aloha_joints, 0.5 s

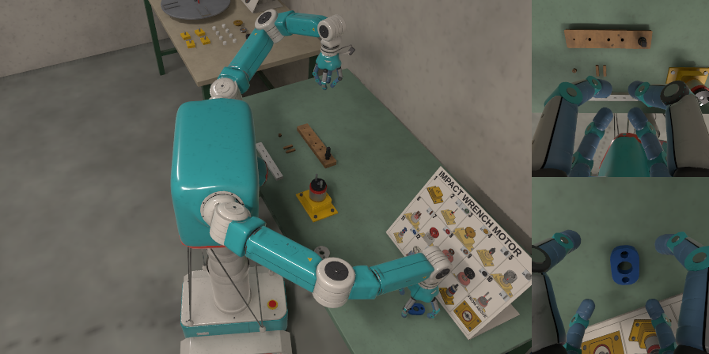R joints 75 59 -76 62 94 -82 -19, 572 -415 52, -1 0 -100, 80 60 -1, 87, tips 0 -53 123, 48 0 123, 0 47 123, -48 0 123. L joints 103 77 -65 104 -63 108 30, 403 299 332, 0 -1 -100, 91 -42 0, 26, tips 0 19 123, 20 0 124, 0 -20 123, -20 0 123. Torso joints 405. Base. Camera 105 -1058 1329, 4 68 -73, 100 -7 -2
[1.799, 1.347, -1.137, 1.808, -1.099, 1.879, 0.524, 0.20, 0.000, 0.019, 0.123, 0.020, 0.000, 0.124, 0.000, -0.020, 0.123, -0.020, 0.000, 0.123, 1.316, 1.029, -1.322, 1.076, 1.643, -1.429, -0.331, 0.69, 0.000, -0.053, 0.123, 0.048, 0.000, 0.123, 0.000, 0.047, 0.123, -0.048, 0.000, 0.123, 0.405, 0.000, 0.000, 0.000]

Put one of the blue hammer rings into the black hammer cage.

[1.799, 1.346, -1.137, 1.807, -1.099, 1.879, 0.524, 0.20, 0.000, 0.019, 0.123, 0.019, 0.000, 0.123, 0.000, -0.020, 0.123, -0.020, 0.000, 0.123, 1.294, 1.005, -1.320, 1.048, 1.630, -1.395, -0.356, 0.46, 0.000, -0.036, 0.123, 0.034, 0.000, 0.123, 0.000, 0.033, 0.123, -0.033, 0.000, 0.123, 0.405, 0.000, 0.000, 0.000]
